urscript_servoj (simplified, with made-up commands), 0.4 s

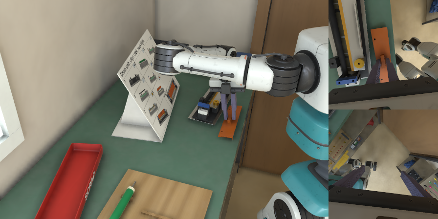R joints -2 113 36 122 -52 103 -136, 290 -331 321, 0 0 -100, 0 -100 0, 128. L joints 89 56 -106 119 90 -71 26, 356 196 27, -10 -14 -98, -57 -80 18, 21. Torso joints 364. Base. Camera -620 752 782, 80 -24 -55, -28 -96 1
right: servoj([-0.0361, 1.9754, 0.6203, 2.1251, -0.9082, 1.7945, -2.3705])
right: rq_move(0)
left: servoj([1.5503, 0.9695, -1.8480, 2.0773, 1.5787, -1.2405, 0.4620])
left: rq_move(214)
set_torso([0.364])
set_base([0.000, 0.000, 0.0000])

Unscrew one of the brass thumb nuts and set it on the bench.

right: servoj([-0.0366, 1.9771, 0.6210, 2.1235, -0.9070, 1.7945, -2.3711])
left: servoj([1.6524, 0.9762, -1.8027, 2.1168, 1.6532, -1.3420, 0.1505])
